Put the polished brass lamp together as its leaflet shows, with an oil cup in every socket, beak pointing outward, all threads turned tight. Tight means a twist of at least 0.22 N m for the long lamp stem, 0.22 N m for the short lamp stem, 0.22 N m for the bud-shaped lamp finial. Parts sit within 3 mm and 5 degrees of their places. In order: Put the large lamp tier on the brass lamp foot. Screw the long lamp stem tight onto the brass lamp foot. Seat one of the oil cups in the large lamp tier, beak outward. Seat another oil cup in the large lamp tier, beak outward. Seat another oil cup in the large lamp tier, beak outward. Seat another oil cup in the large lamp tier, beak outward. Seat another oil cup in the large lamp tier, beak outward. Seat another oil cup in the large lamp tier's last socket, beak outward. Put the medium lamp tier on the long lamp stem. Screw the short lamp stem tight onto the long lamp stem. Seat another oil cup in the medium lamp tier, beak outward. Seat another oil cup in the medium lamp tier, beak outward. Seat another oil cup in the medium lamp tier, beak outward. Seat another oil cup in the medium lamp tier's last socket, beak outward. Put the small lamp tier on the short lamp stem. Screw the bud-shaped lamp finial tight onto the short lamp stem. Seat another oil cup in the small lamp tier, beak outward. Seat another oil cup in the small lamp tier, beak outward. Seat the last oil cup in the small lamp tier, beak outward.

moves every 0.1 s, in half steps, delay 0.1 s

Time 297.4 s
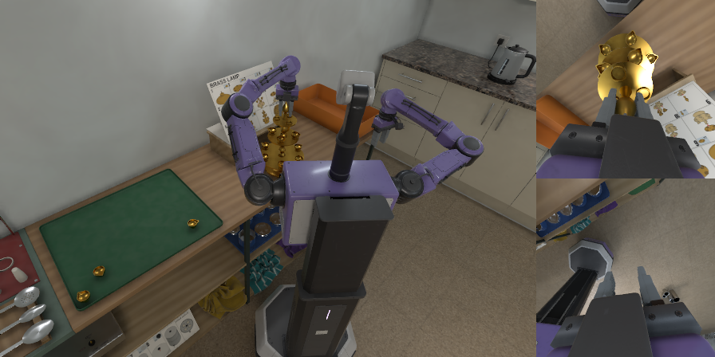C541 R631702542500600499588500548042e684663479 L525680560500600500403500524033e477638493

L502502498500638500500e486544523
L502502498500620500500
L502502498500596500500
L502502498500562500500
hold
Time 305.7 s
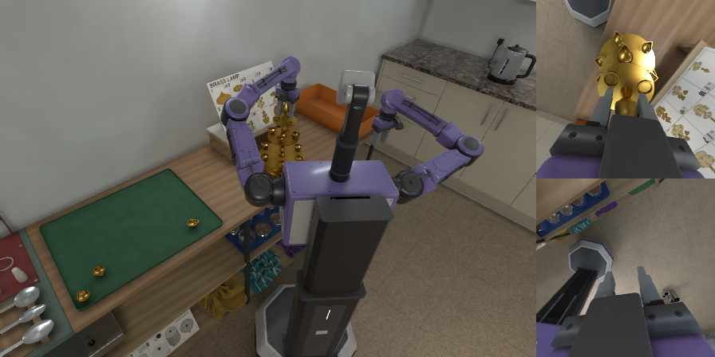C541 R631702542500600499588500548042e684664479 L525681560500600500408500539044e475642495

L500498500500356500500
L498500500500356500500
L498500500502356500500e520462477
L498500500502354500500
L500500500500354500500
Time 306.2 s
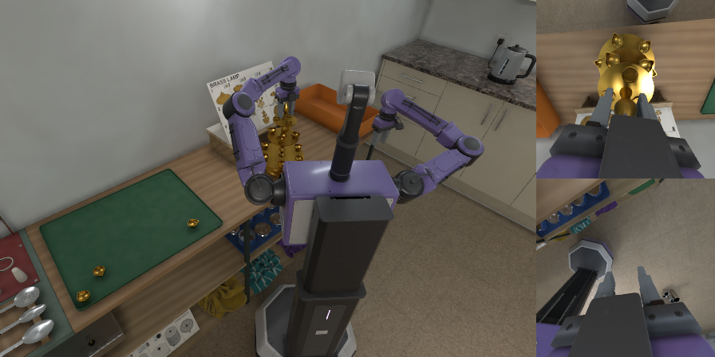C541 R631702542500600499588500548042e684664479 L525681560500600500424500436044e480633490

L500498500500354500500
L500498500500356500500e535466480
L500498500500356500500
L498500500500356500500
L498500500500356500500
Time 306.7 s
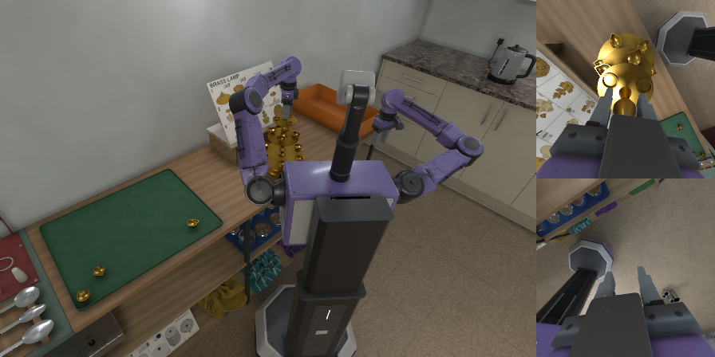C541 R631702542500600499588500548042e684663479 L525681560500600500514500401044e487626485

L498498500500356500500
L500498500500354500500e543478481
L500498500500354500500
L500500498500354500500
L500500500500356500500
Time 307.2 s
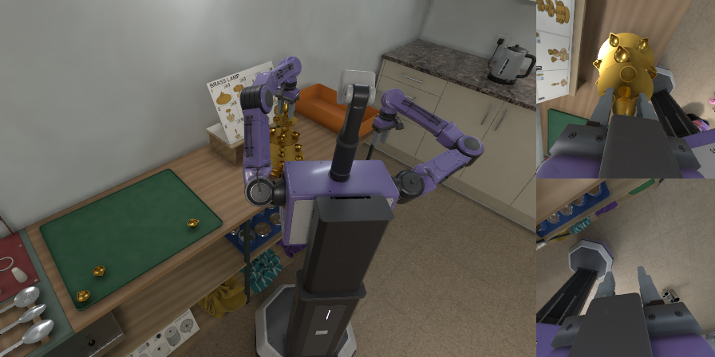C541 R631702542500600499588500548042e684663479 L525681560500600500591500459044e496621482

L500500498500356500500
L500498500500356500500
L500498500500354500500
L498500500500358500500
L500500500500378500500
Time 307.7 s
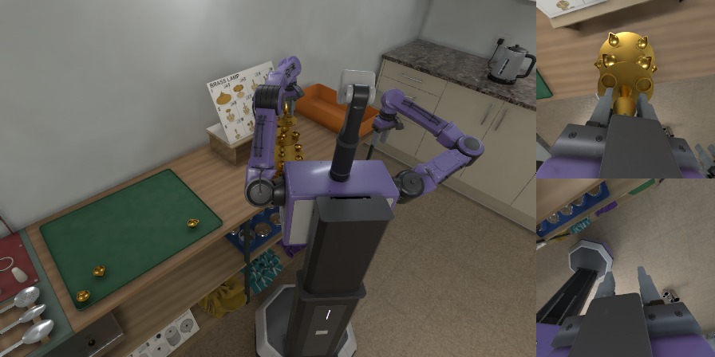C541 R631702542500600499588500548042e684663479 L525681560500600499588500547044e504620479

L500500500500402500500
L500500500500434500500
L498500500500462500485
L498500500500502500500
L498500500500540500493
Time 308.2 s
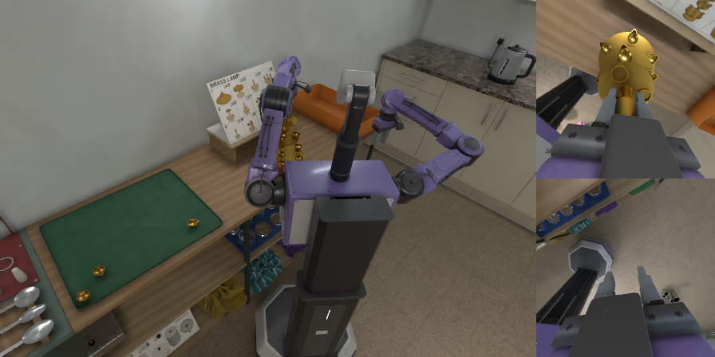C541 R631702542500600500588500548042e684663479 L525681560500600499550501586033e510620478

L498500500500584500500
L500500500500616500493
L500500500500636500500e451504510
L500500500500644500500
L500500500500646500500
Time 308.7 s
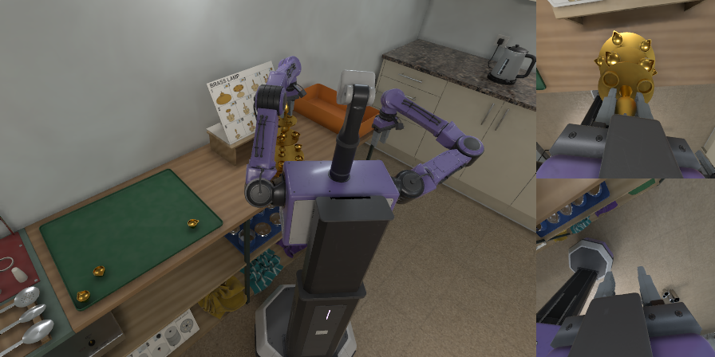C541 R631702542500600500588500548042e684663479 L525681560499600500592501539033e506620479

L500500502500648500500
L502500502500648500500
L502500502498648500500
L502500502498648500500
L504500500498648500500
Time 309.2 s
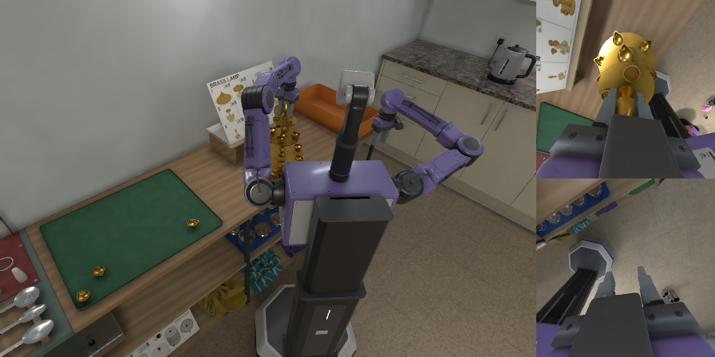C541 R631702542500600500588500548042e684664479 L525681560499600500575501434033e494622482

L504500500500648500500e449526522
L506500500500648500500
L506500500500648500500
L506500500498646500500
L506500498498648500500
